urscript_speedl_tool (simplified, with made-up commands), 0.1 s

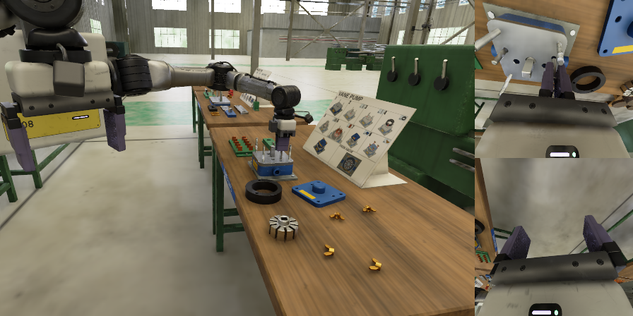R -203 125 349, 0 100 0, -72 0 -70, 94. L 162 324 963, 0 100 0, 20 0 -98, 7. Camera 1256, 1 36 93, 100 -2 0

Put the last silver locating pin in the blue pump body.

right: speedl(in_tool([0.000, 0.000, 0.000, 0.00, 0.00, 0.00]), a=5)
right: rq_move(0)
left: speedl(in_tool([0.003, -0.005, 0.016, 0.01, 0.04, 0.00]), a=5)
left: rq_move(255)
